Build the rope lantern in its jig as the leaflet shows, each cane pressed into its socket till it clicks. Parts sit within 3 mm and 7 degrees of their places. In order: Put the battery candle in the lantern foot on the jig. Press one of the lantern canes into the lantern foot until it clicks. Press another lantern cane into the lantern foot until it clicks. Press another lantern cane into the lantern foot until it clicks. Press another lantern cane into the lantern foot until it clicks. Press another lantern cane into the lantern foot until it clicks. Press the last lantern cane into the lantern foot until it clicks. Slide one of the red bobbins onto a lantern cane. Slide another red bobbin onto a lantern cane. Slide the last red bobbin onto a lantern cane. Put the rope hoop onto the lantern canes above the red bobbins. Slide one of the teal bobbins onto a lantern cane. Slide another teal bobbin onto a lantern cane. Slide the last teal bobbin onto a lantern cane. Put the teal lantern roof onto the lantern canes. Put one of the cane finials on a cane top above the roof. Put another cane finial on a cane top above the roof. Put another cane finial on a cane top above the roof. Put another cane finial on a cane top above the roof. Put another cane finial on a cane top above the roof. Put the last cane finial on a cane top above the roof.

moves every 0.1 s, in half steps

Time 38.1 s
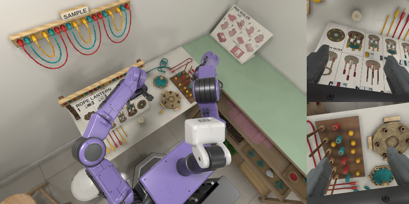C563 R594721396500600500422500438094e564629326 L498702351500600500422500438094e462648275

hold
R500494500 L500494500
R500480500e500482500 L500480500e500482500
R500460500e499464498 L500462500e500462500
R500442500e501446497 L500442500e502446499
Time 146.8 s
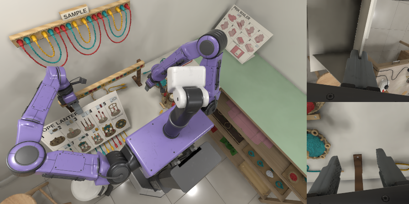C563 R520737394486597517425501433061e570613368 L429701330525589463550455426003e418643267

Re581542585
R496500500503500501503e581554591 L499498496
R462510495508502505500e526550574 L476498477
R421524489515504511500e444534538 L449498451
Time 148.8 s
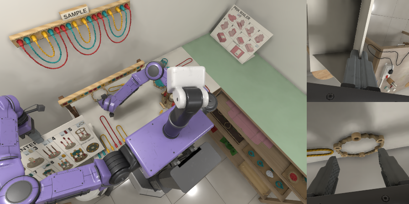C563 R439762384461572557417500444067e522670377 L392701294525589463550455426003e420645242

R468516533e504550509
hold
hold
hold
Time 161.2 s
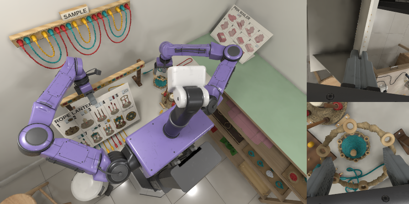C563 R539728417500600499400500492082e618656396 L446702345525589462550455426003e420643282

L595500588
L593500587
L589500584
R501500502 L575500570
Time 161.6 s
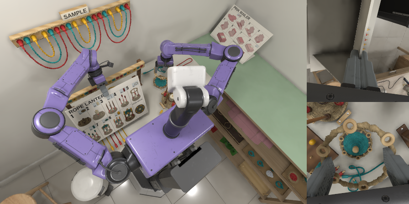C563 R540728419500600500400500493082e619656395 L459702358525589462550455426003e426643296

L556500554
L535498532
hold
hold
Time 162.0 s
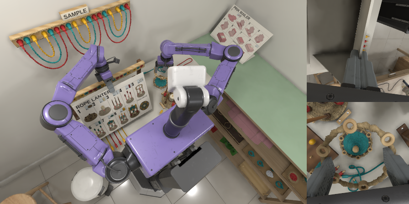C563 R540728420500600500400500494082e619656395 L465702363525589462550455426003e430644303

L501498502
hold
hold
L497508503497500499500
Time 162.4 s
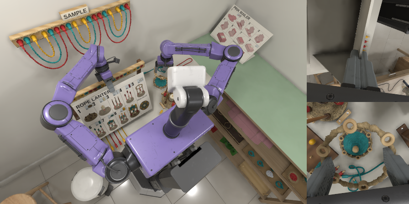C563 R540728420500600500400500493082e619656395 L465702364525589462550455426003e430644303

L494518507495500498500
L490534512492498496500
L487546518492498495500
L486552520492498495500
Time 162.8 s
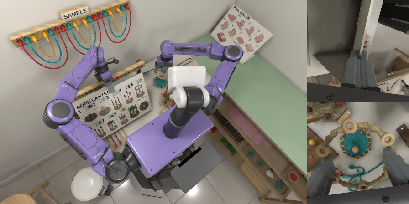C563 R540728419500600500400500493082e619656395 L463707366527587460550452428003e431646306

L488552519492498496500
L492544514
L496536506500500500516
L499522503
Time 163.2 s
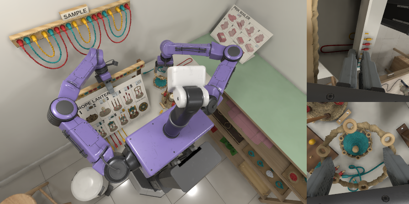C563 R540728420500600500400500494082e619656395 L462714368528586458550450429019e432651309

hold
hold
L498500501
L496488506
